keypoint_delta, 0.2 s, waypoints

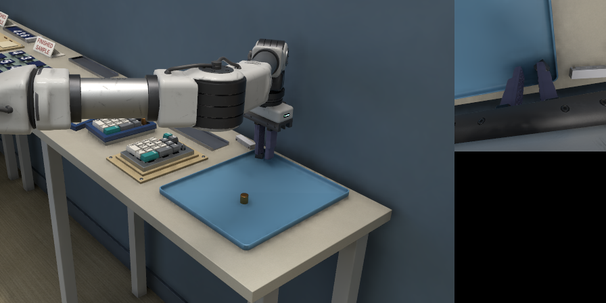R 103 565 1130, 0 100 1, -68 0 73, 21. Base. Camera 593, 1 45 89, 100 -3 0

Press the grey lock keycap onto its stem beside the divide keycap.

R493501484500500500500500500 B500500500
